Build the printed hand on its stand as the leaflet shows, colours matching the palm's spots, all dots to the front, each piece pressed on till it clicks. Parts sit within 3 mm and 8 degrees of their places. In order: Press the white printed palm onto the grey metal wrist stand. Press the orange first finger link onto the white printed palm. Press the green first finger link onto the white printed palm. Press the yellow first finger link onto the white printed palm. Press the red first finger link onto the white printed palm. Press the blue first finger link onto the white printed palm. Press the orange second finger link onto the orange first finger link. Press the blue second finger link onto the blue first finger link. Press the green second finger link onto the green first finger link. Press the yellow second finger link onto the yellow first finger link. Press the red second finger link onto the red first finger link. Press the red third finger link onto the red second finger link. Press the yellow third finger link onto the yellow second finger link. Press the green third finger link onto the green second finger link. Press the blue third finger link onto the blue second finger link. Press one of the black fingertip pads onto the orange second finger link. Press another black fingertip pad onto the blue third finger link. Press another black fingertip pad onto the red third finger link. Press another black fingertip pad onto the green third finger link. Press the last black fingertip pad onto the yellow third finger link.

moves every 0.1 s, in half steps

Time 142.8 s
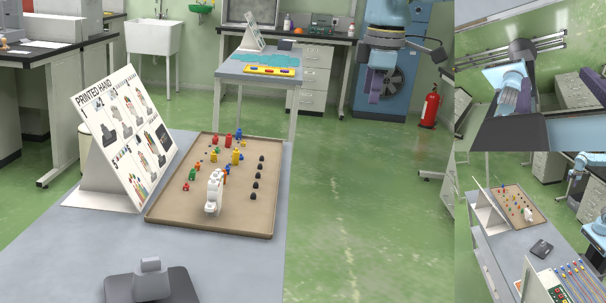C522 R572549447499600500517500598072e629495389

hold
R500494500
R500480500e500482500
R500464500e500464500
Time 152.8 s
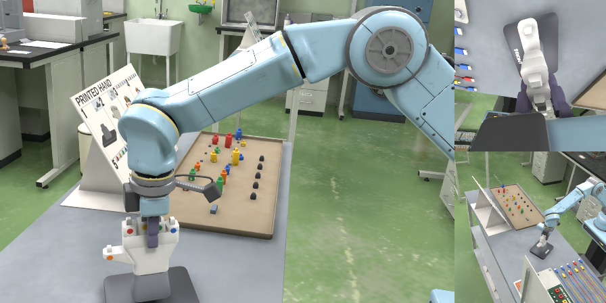C522 R479601406498600500469499595024e553518399

R500494500499500498514
hold
hold
hold
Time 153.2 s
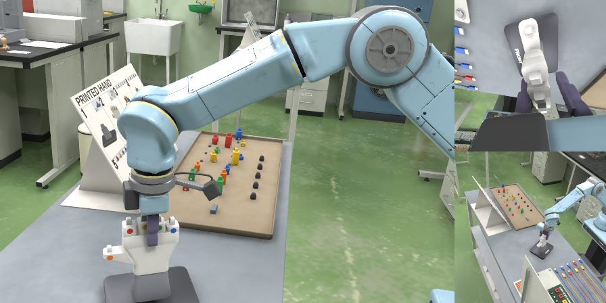C522 R479600405499600500469500595038e553518399

R502500499
R503498497
R503492497
R501482497
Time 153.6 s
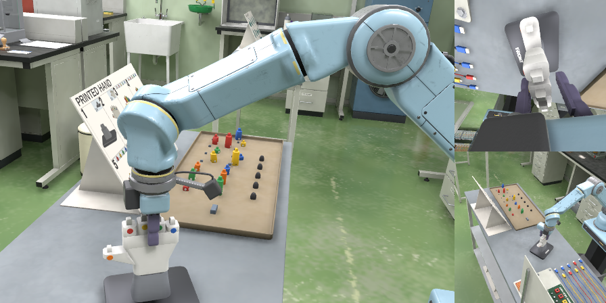C522 R479599405499600500469500595038e554518399

R502462506
R505436517
R512442549500498500489
R523478588500496500500
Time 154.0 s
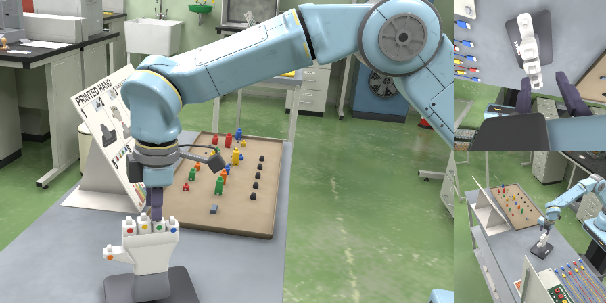C522 R481589410499600500468500595037e557514401

R529510612501488502500
R532524615501478502500
R533526612501474502500
R531530613501472502500
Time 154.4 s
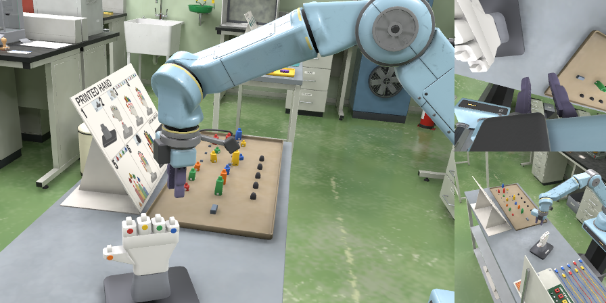C522 R488593435498600500455499589027e561514414

R531530611501470502500
R531532613501468502500
R529532614502468504500
R531532611502468504500
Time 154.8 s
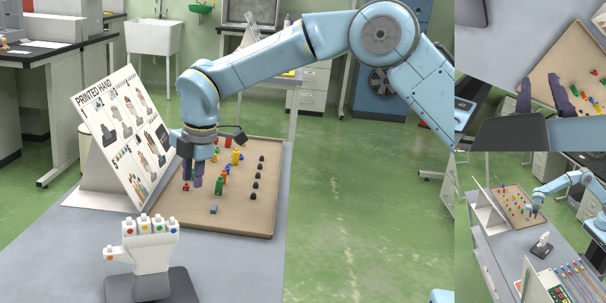C522 R494599459497600500435497576027e564518429

R531532613501468502500
R529530614503470503500
R531530613503470503500
R532528610502468504500
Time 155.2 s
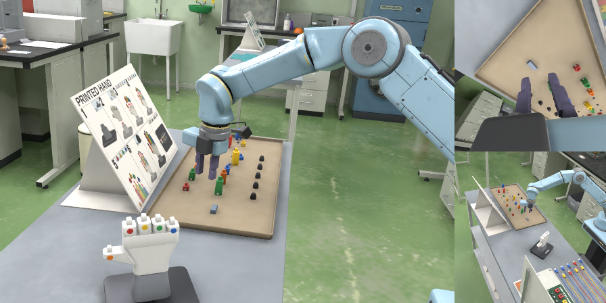C522 R501606484495600501419495558027e568526444

R531528611501468502500
R531526611503468501500
R531524611503468503500
R532518608503470503500
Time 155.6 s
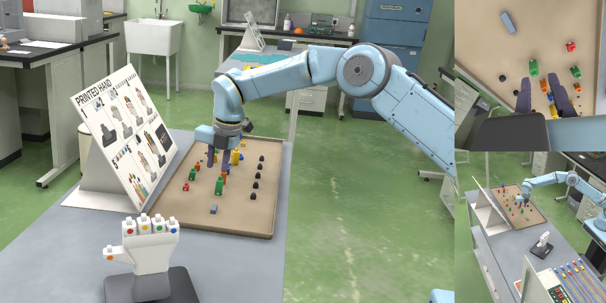C522 R508612509493600501407493536027e571540458

R526514591503476501500
R516508563503482501500
R508502534501490502500
hold
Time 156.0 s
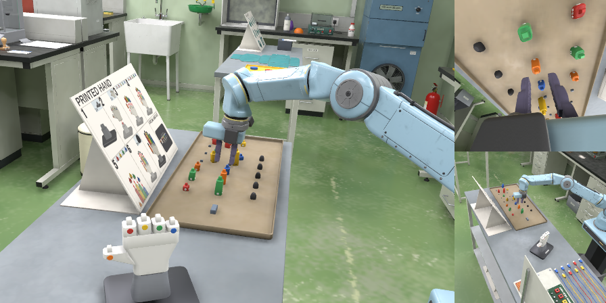C522 R512614524492600502403492522027e572552465

hold
R500500500
hold
R499514503500496500500
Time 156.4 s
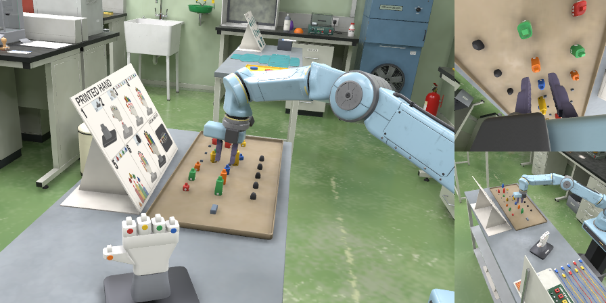C522 R512614524492600502403492522027e572552465

R497540503500490500500
R497558503500490500500
R496556502
R496536500
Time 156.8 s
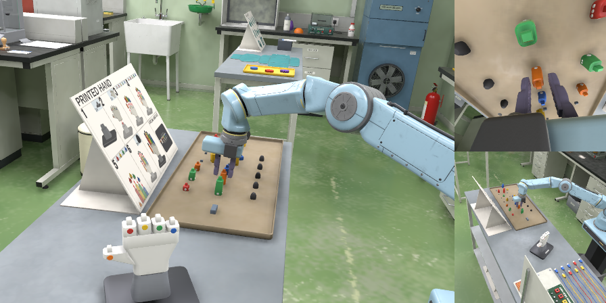C522 R512625525492600501402492517027e571558467

R494518501
hold
R498500501
R498500501500500500473
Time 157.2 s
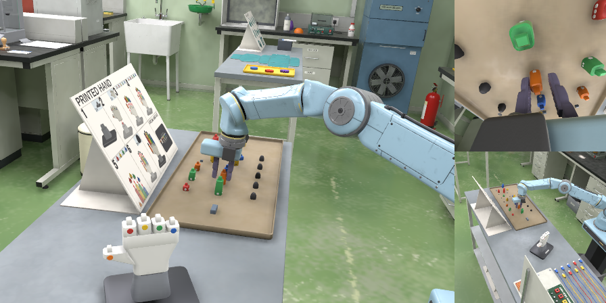C522 R511626525492600501402492517027e570561467

R498500501
hold
hold
hold
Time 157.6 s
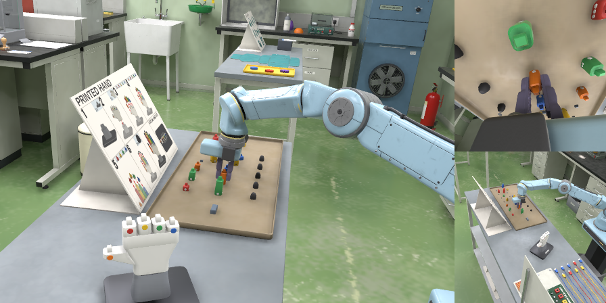C522 R511626525492600501402492517015e570561467

hold
R500494500
R500486500
R496466491
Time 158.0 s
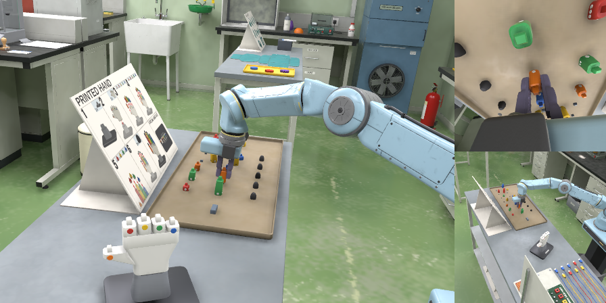C522 R511624525492600501402492517015e570560467

R488438472
R480424448500504500500
R471426423499510498500
R465438408499516498500
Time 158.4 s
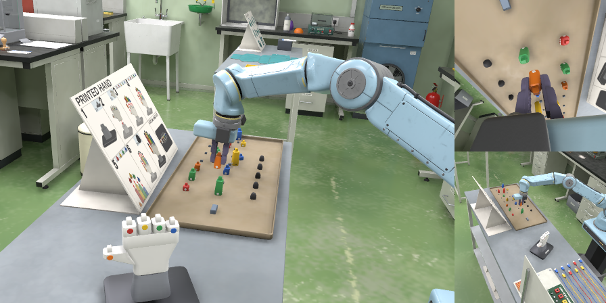C522 R506608512492600501403492522015e570545460

R462448403501522497500
R461454399499526498500
R460460397500528500500
R460464397500528500500
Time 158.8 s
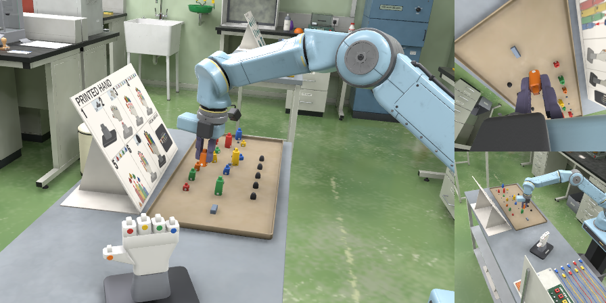C522 R497599489493600503409492541015e567530447

R459464396499528498500e484462444
R458468394499528498500
R458470392500528500500
R458472394500528500500
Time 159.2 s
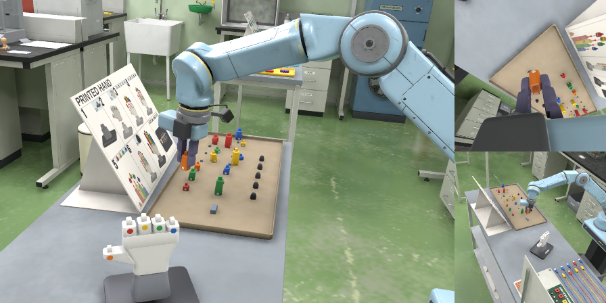C522 R488592466494600504420493560015e563522434

R458474394500530500500
R460478393501530497500
R460478391502528499500
R458480392500528500500
